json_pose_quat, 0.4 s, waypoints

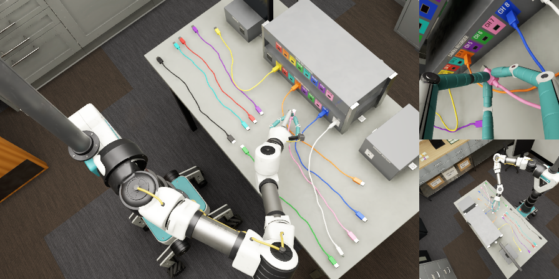R 592 -182 83, 72 39 -57, -50 -26 -82, 6, tips 0 -5 195, 11 4 197, -11 3 197. Base. Camera 144 -612 1428, 11 38 -92, 79 -60 -15
{"arm": {"position": [0.592, -0.182, 0.083], "rotation": [0.402, -0.757, 0.457, -0.236], "gripper": 0.006, "thumb": [0.000, -0.005, 0.195], "index": [0.011, 0.004, 0.197], "middle": [-0.011, 0.003, 0.197]}, "base": [0.000, 0.000, 0.000]}

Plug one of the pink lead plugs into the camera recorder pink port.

{"arm": {"position": [0.664, -0.200, 0.053], "rotation": [0.333, -0.621, 0.627, -0.331], "gripper": 0.007, "thumb": [0.000, 0.001, 0.193], "index": [-0.016, -0.002, 0.186], "middle": [0.016, -0.004, 0.185]}}
